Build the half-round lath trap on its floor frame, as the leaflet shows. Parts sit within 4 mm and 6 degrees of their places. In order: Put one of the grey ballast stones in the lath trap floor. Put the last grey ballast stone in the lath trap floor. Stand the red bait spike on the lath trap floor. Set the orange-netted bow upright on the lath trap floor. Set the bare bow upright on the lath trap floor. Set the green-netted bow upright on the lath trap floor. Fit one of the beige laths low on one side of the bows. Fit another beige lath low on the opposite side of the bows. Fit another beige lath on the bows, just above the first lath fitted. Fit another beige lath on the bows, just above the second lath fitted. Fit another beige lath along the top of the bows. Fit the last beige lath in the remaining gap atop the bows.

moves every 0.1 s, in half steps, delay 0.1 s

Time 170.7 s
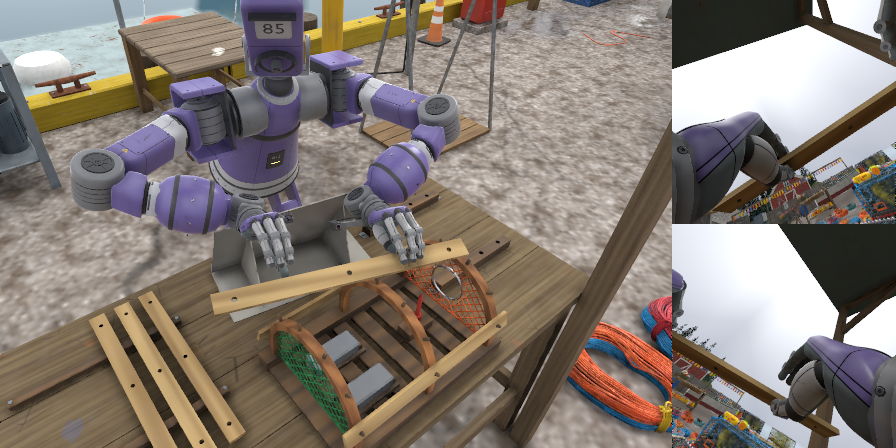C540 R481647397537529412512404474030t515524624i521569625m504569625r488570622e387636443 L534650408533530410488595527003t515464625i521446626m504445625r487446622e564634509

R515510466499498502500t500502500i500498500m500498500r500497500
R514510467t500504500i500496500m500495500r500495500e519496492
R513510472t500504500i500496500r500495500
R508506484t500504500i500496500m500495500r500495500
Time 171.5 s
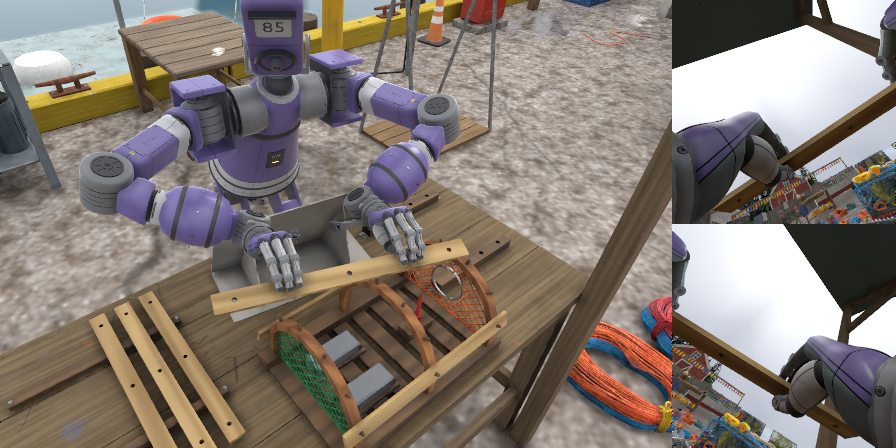C540 R485649389537528412513404475015t515530624i521561625m504560625r488560622e392636441 L534651408533530410488595527003t515464625i521446626m504445625r487446622e564634509

Rt500504500i500495500m500495500r500495500
Rt500504500i500495500m500495500r500495500
Rt500504500i500495500m500495500r500495500
Rt500499500i500495500m500500499r500496500 Lt500480492r501505497
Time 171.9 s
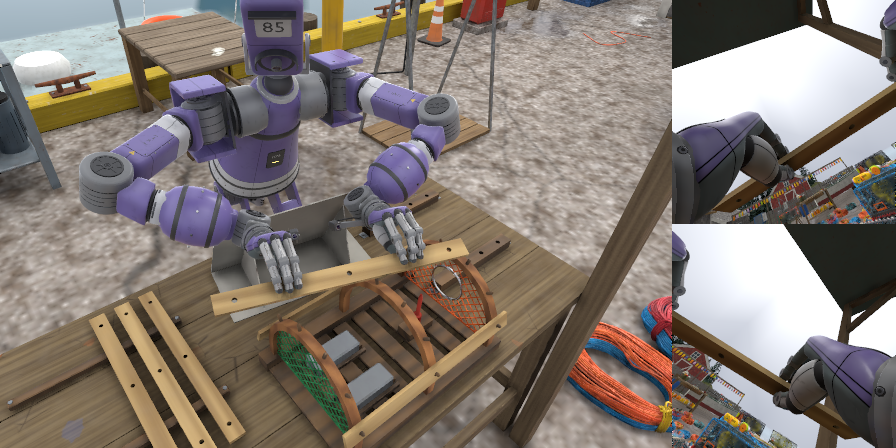C540 R485649389537528412513404475007t515534624i521556625m504555626r488555622e392636441 L534651408533530410488595527003t515464625i521446626m504445625r487446622e564634509

Rt500505499i500498499m500499499r500499499
R501502498t501513496i500496497m500497498r500498499
R507506495504498501500t502520493i499493496m500495498r500497499 L506506502503498503500
R518514491506494502500t502519493i499491497m500495498r500497499 L513514503506494502500r500504498
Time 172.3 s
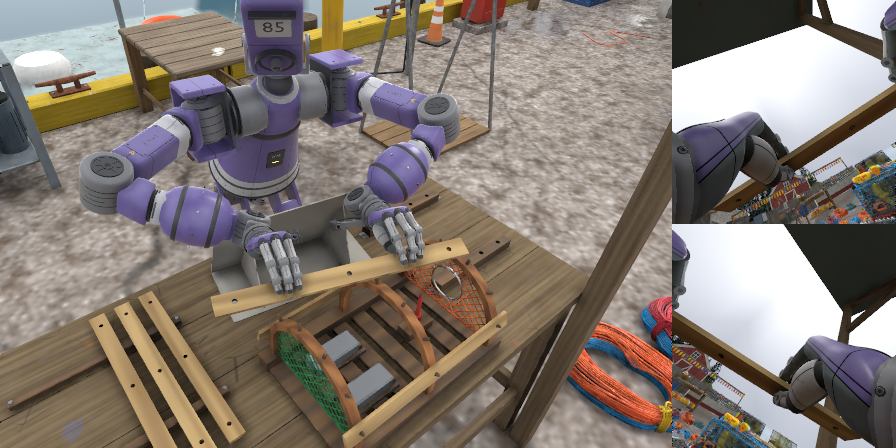C540 R485649389537529412513404475004t515535624i521554625m504554625r487553622e392636441 L534651408533530410488595527003t514464625i521447626m504446625r488446621e564634509

R538528485507490504500i499491497m500494498r501496498 L532530502507490504500e503508503
R558544483509488505500 L551546500509488505500e506514505
R575552478515486507500 L567556500514486509500e511514512
R584554476518486510500r500497499 L572556500518486510500
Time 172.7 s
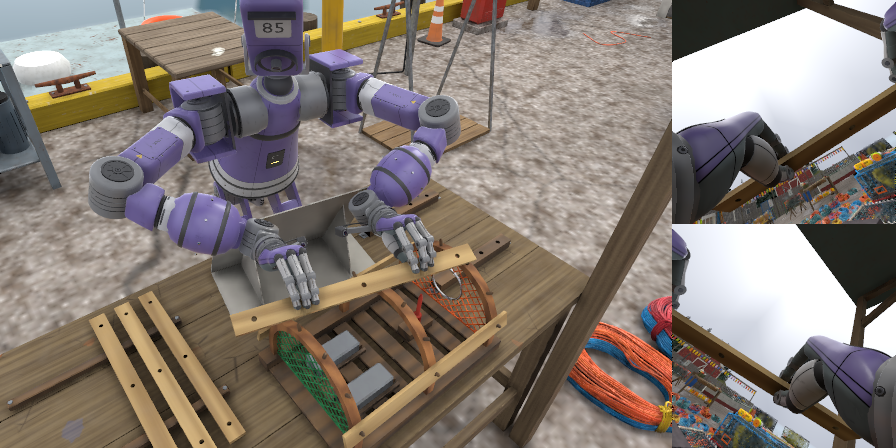C540 R495657386543535417519407470003t515535624i520553625m504553625r488553622e397637439 L542658408538536415483593532003t514464625i521446626m504446625r487446621e565635510

R584550476521486512500e569498484 L572552500521486512500
R586554477524486515500e570496487 L572554500524484515500
R587552475527486514500e572492491 L574552501526484516500
R587556475529486516500 L573554503529484516500
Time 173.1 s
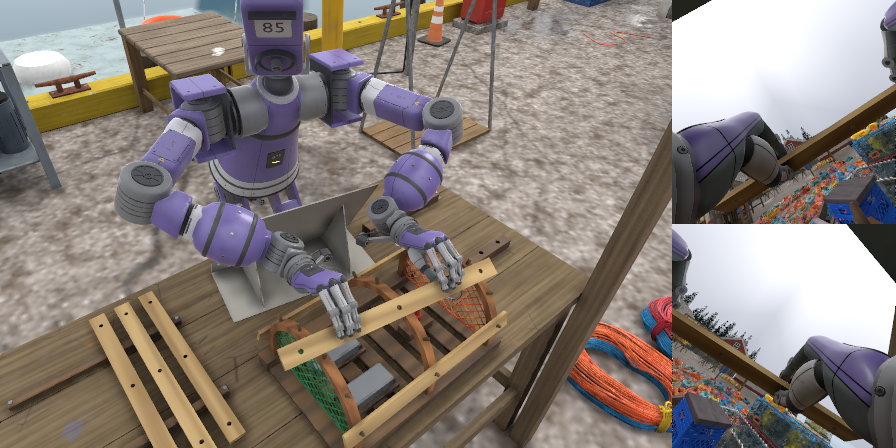C540 R513668381547551428530414458003t515535624i520553625m504553625r487553622e411637436 L557670408542552426471585544003t514464625i521446626m504446625r487446621e567638513

R583558480527486514500 L570552503527486514500
R572562484524488512500 L560556505523488513500
R554556490519490508500e556516501 L543550507518490510500e502508501
R534554497513492506500e539516503 L526546509513492506500e498508496
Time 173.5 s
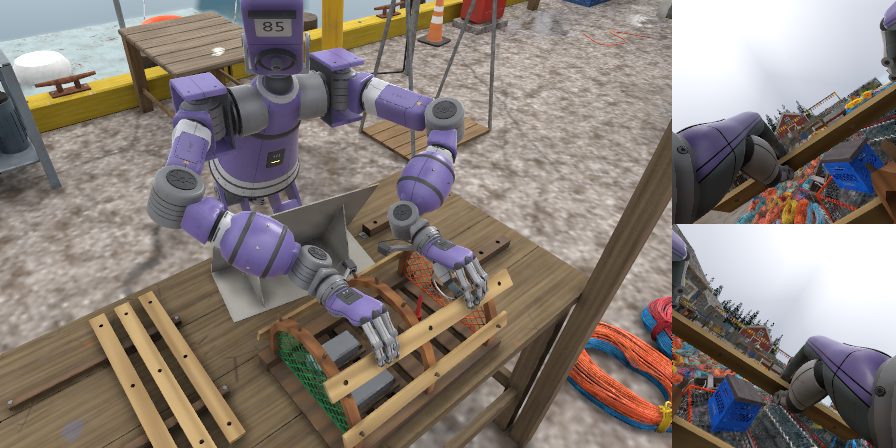C540 R529681378548567444542426447003t515535624i520553625m504553625r487553622e426639435 L571682410543568441458573554003t514464625i521446626m504446625r487446621e569639516

R513542500507496504500 L511538506e497510495
R502528501 L500528503502498501500
R497518500 L497518503
R498506499 L499506502
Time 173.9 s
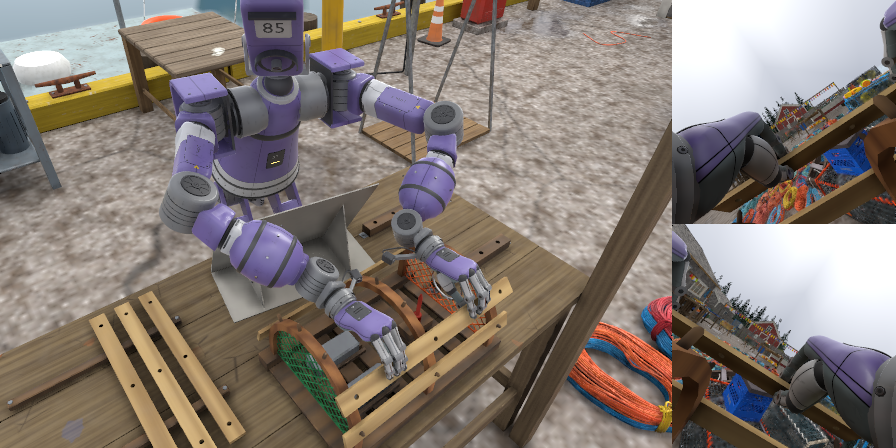C540 R532690378547571448546430445003t515535624i520553625m504553625r487553622e432642435 L573689411543572445455569557003t514464625i521446626m504446625r487446621e569641515

hold
R500500500t501518494i500492497m501494497r501496498
hold
R496504505498500499500 L497504503498500499500
R494506508497500497500 L495508506497500497500
R492510509 L494510508
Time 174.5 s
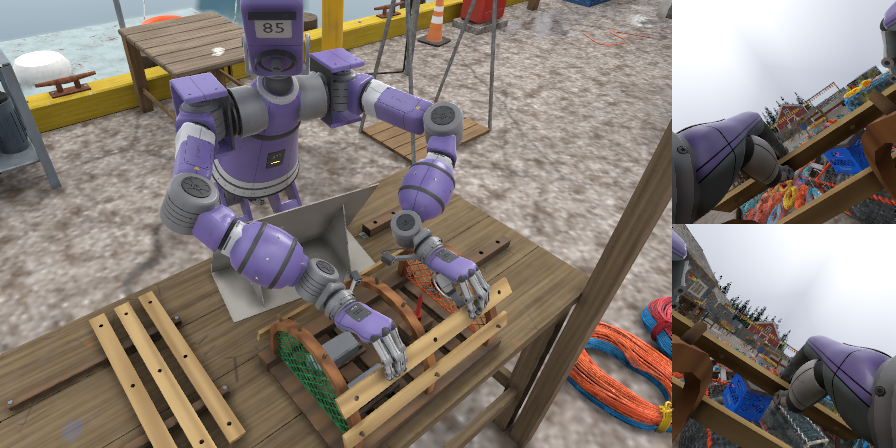C540 R532690378548571448545429446003t515535624i521553625m504553625r488553622e432643435 L573690411543572445456570556003t514464625i521446626m504446625r487446621e569642515

R494508508498502499500 L494508508
R494510508 L494510508
R495508506 L495510506
L496506505
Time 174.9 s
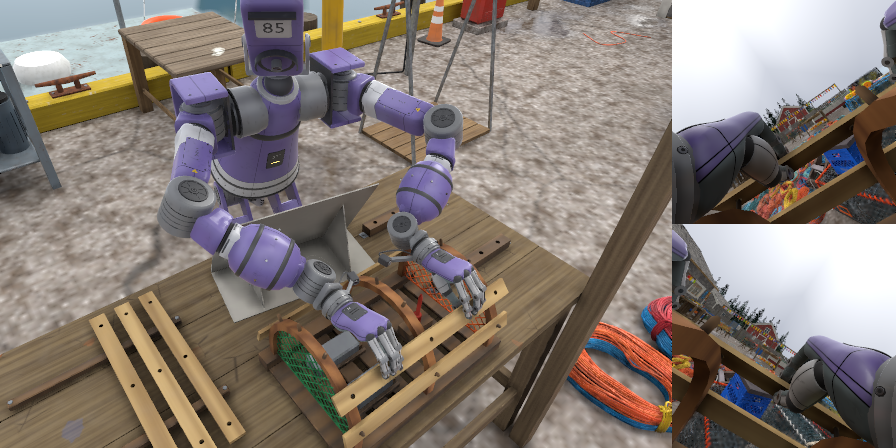C540 R531692380548570446544428446003t515535624i521553625m504553625r488553622e430645435 L571692413544571444456571556003t514464625i521446626m504446625r487446621e569643515

R497502500
hold
hold
R496506505 L496506505
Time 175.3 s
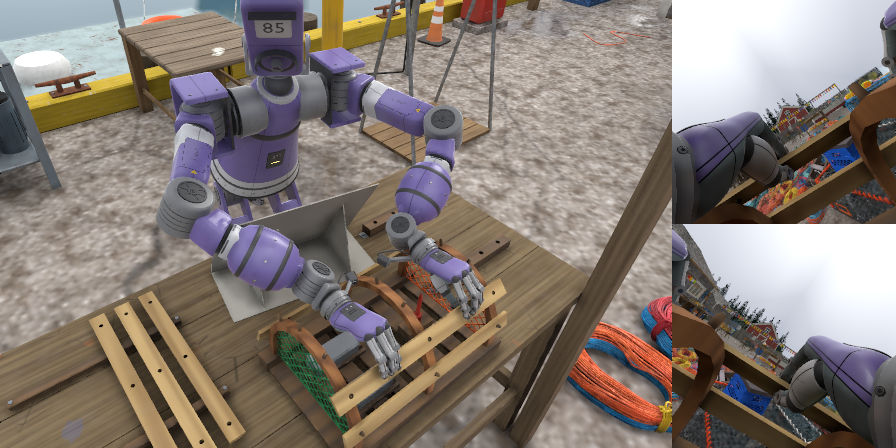C540 R530693380548570447545428446003t515535624i521553625m504553625r488553622e430646435 L571693413544571444456571556003t514464625i521446626m504446625r487446621e569644515

R491512511t500514495i500495498m500495498r500498499 L491514511t501485495i500510496r501503499
R492512509t500505498i500498499m500498499r500499500 Lt500495499i500503499m500501500r500501500
Rt500499500i500501500m500501500r500501500 Lt500501500i500499500m500499500r500499500
Rt500499500i500501500m500501500r500501500 Lt500501500i499499500m500498500r500499500
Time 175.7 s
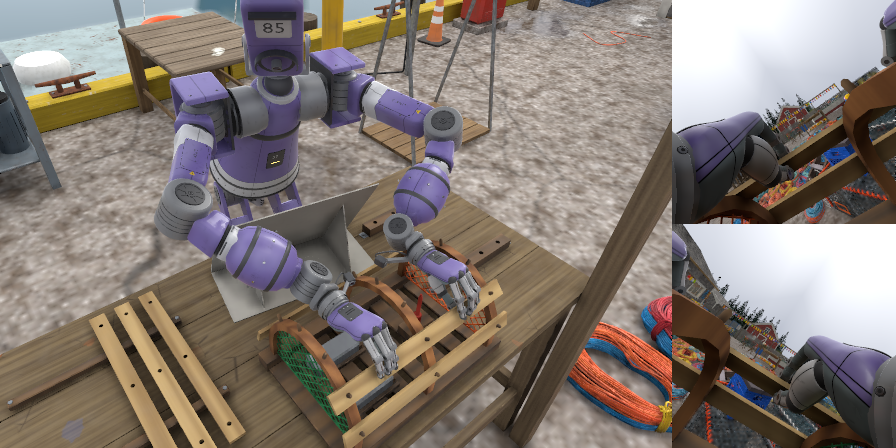C540 R529694382548570446544428446004t515535624i521553625m504553625r487553622e428647435 L570694415544571444456571556004t514465625i522446626m504445625r487446622e569645516

Rt500499500i500502500m500502500r500502500 Lt500501500i499498500m500498500r500498500
Rt500498500i500502500m500503500r500503500 L499500502t500502500i500498500m500497500r500497500
Rt500495500i500507500m500507500r500507500 Lt500505500i500493500m500495500r500494500
Rt500494500i500509500m500510500r500508499 Lt500507499i500490499m500492500r500491500
Rt500497500i500508500r500509500 Lt500504499
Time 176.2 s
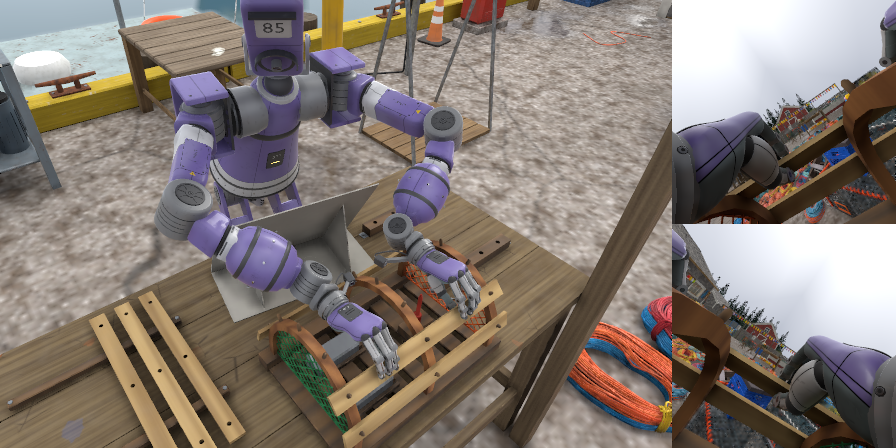C540 R529695382548570446544428446011t515531625i521557625m504558625r487558622e429647435 L570694415544571444456571555011t514468625i521442626m504441625r487442621e569645516

Li500496500
Rr500503500 Lt501500500
hold
hold
hold
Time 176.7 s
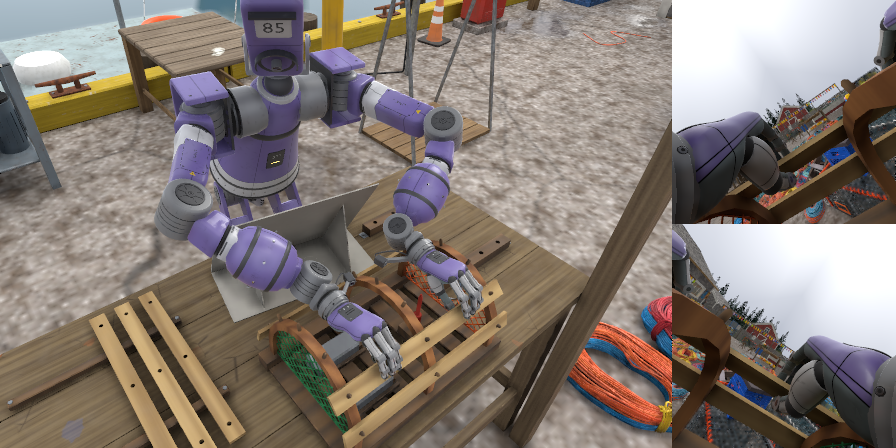C540 R529694382548570446544428446022t515528625i521565625m504566625r487566622e429647435 L570694415544571444456571555022t515472624i521435626m504435625r487435622e569645516

R491488511 L499498502
R481474520t500498500i500503500m500502500r500502500e477474497 L497496503
R470456530501502498500t500492500i500508500m500508500r500508500e464462497 L496492505
R465448533503506500500t500489500i500511500m500511500r500511500e457458499 L495492506
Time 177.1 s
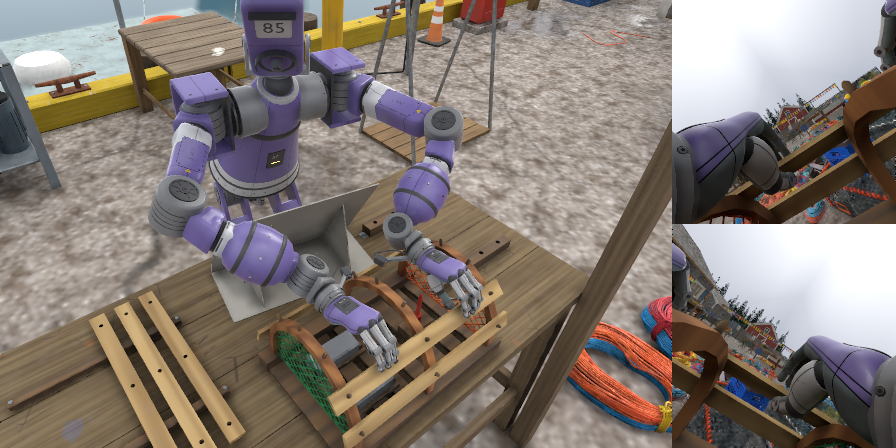C540 R526691385548569446544428446025t515527625i521567625m504567625r487567622e426644435 L569694415544571444456571555022t515472624i521435626m504435625r487435622e569645516

R448442535508516499500e450456501 L494490508
R434442534514524499500e445452504 L494490508
R418454528518530497500e440458508 L492488509
R406470524520534498500e440468510 L491486511
